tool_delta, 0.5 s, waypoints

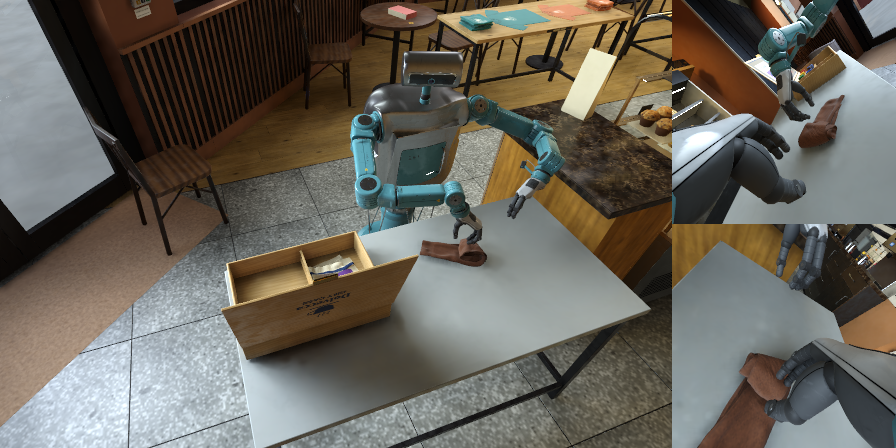R 448 1076 1007, -16 99 3, 97 16 -20, 33, tips 15 23 124, 21 71 126, 4 71 126. L 649 1030 1090, -21 95 -22, 66 31 69, 45, tips 15 -17 124, 21 -77 125, 4 -77 125. Base. Camera 1162, -1 70 71, 100 2 0

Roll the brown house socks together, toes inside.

R502562500496500500509t500495500i500504500m500504500 L499499500500500500501t500501500i500500500m500500500 B500500500
